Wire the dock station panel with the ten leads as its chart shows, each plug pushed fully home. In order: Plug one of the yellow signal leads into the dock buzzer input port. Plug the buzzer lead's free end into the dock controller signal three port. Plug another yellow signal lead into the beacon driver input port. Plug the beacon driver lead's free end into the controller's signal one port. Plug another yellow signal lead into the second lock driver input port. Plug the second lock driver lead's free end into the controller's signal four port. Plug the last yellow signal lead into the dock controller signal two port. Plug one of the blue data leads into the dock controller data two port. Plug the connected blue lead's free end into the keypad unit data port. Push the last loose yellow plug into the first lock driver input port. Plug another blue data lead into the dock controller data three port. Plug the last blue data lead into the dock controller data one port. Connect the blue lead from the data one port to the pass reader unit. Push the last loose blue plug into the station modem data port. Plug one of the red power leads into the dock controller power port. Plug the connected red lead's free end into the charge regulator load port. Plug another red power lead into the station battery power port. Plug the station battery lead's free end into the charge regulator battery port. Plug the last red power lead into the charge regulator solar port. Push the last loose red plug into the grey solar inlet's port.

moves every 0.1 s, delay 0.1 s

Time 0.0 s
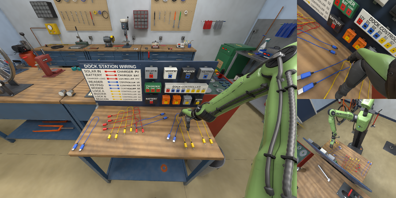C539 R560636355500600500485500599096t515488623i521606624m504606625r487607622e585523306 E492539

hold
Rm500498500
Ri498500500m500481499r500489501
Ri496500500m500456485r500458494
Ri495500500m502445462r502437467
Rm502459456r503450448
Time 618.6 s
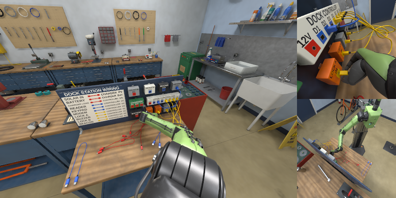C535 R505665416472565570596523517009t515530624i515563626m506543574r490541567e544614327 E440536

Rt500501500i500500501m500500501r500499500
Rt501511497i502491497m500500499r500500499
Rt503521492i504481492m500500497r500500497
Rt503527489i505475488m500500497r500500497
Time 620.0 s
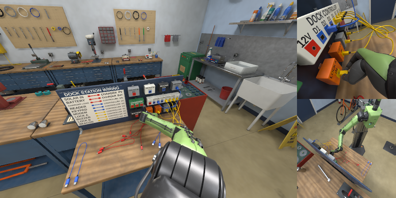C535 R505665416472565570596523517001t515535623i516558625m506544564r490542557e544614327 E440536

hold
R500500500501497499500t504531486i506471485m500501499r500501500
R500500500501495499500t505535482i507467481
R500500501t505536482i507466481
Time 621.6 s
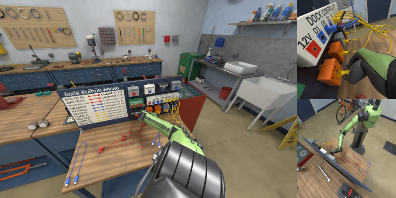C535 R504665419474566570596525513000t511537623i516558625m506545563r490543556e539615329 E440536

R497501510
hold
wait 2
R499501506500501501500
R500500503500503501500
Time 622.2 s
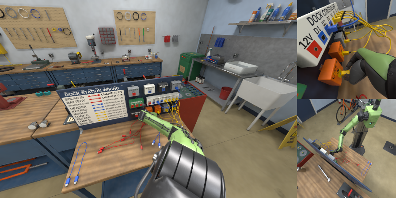C535 R504665419474566571596525512000t510537623i516558625m506545563r490543556e539615329 E440536

R499500504500505501500
R498500505499505502500
R497500506499504502500
R497501508499503502500
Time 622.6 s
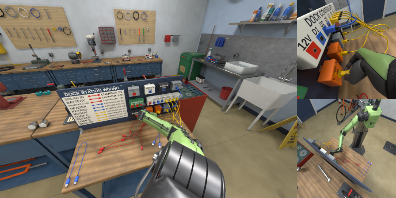C535 R504664418478566572596526505000t509537623i516558625m506545563r490543556e538615329 E440536

R497501509500502502500
R496501509500501502500
R496501510500501501500
R496501511500501501500
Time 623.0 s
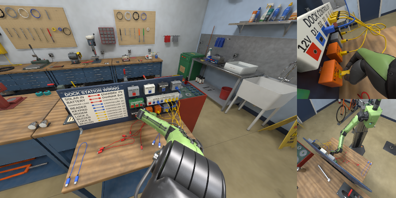C535 R504664419479566572596528501000t508538622i516558625m506545563r490543556e535616330 E440536

R496501512500501501500
R496501513
hold
R497502511
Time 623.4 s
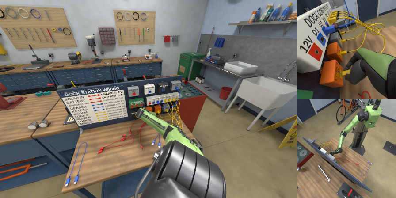C535 R503664420481567572596529499000t506539622i516558625m506545563r490543556e533616331 E440536

R497502511501499501500
hold
hold
hold
R497502510
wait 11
R499502506502493499500t513530486i506467482
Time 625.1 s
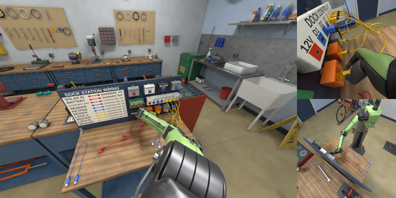C535 R503664420481567572596529499000t505539621i516558625m506545563r490543556e533616331 E440536

R501502502503488497500t513528488i506469484
R502502499502491497500t512527489i505470485
R502501496
R501501493t510528488i505472486
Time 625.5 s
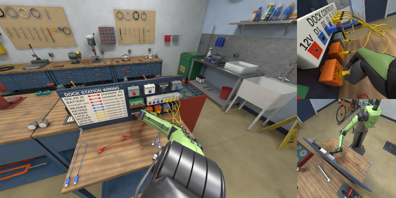C535 R504664418475565571596526510000t507537623i516558625m506545563r490543556e539615328 E440536

R502501490500500500500
R504501487501500499500
R504500487t509528488
R502499493i504473487
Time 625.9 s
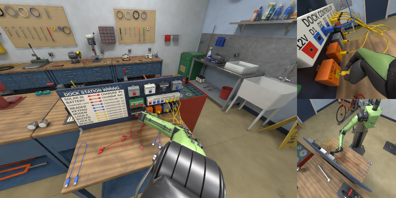C535 R506665414476565572596525510000t508537623i517557625m506545563r490543556e543615326 E440536

Rt510527489
R498501500
hold
hold
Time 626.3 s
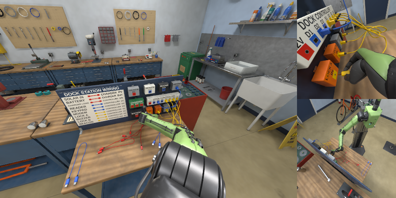C535 R506665412476565572596524511000t507537623i517557625m506545563r490543556e544615326 E440536

hold
R500500500
hold
hold
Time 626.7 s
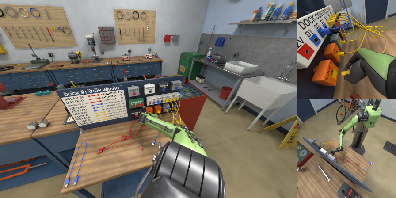C535 R506664413476565572596525511000t507537623i518557625m506545563r490543556e544615326 E440536

hold
hold
hold
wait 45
R499499502497506500500
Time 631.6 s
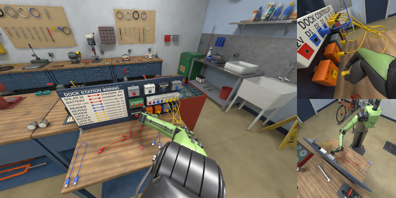C535 R506665413476565572596525510000t507537623i518557625m506545563r490543556e544615326 E440536

R498499504495512500500
R496499505496509500500
R497499504
R499499504500500500500
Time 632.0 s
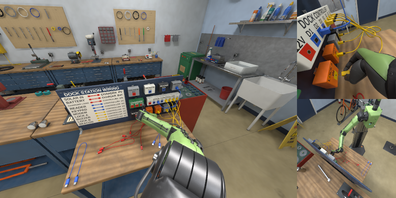C535 R505665414484568571597525498000t507537623i518557625m506545563r490543556e537616327 E440536

R501499503
R500499503
R498499503500500500500
R498500502
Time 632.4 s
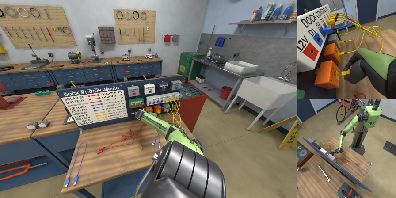C535 R505664416483569571597525498000t507537623i518557625m506545563r490543556e536616328 E440536

hold
R499500503
hold
hold
